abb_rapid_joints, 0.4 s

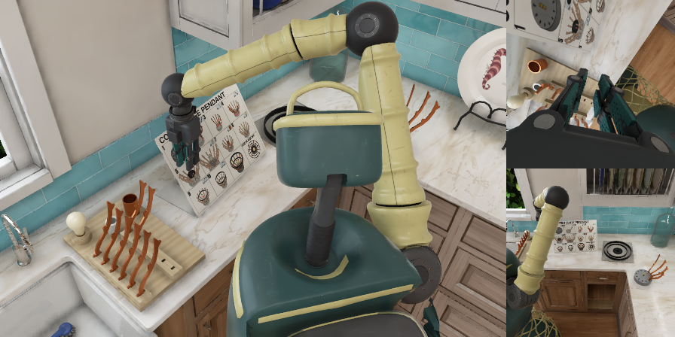R joints 143 3 58 103 -38 -63 115, 570 184 285, 1 -2 -100, -70 -71 1, 22. Torso joints 674. Base. Camera -445 258 1143, 72 -19 -66, -24 -97 1
MoveAbsJ [143.2,2.9,57.7,103.4,-37.6,-63.1,115.2], vmax, fine, tool0;
g_MoveTo 22.0;
Set_torso [674.2];
Set_base [0.0,0.0,0.0];

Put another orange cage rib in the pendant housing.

MoveAbsJ [142.2,-8.3,60.9,96.0,-33.6,-62.0,123.3], vmax, fine, tool0;
